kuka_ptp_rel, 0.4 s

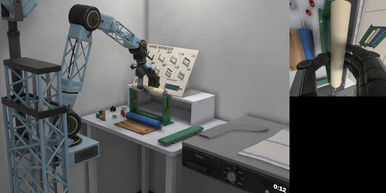R joints 21 10 29 110 -12 42 15, 697 44 189, 34 -1 -94, 94 -1 34, 38, tips 0 -32 175, 30 29 178, 0 29 178, -30 29 178. Torso joints 289. Camera -938 -1503 754, 69 67 -26, 70 -72 0

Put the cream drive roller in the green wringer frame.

PTP_REL {A1 -2.06, A2 1.64, A3 -1.40, A4 2.40, A5 -4.19, A6 -3.50, A7 3.71}
GRIP(22.8)
